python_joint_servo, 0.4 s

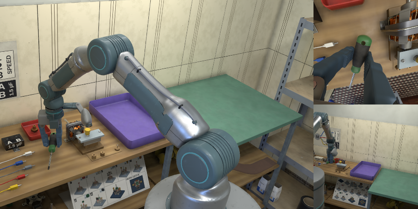R joints 7 62 72 -5 46 -136, 694 -95 55, -3 -5 -100, -74 -67 6, 31. Torso joints 261. Camera -208 717 930, 44 -76 -48, -82 -55 12
arm.servo_j([0.121, 1.087, 1.263, -0.079, 0.811, -2.378])
arm.gripper.move(0.031)
torso.move(0.261)

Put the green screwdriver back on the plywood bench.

arm.servo_j([0.120, 1.195, 1.123, -0.133, 0.847, -2.902])
arm.gripper.move(0.000)
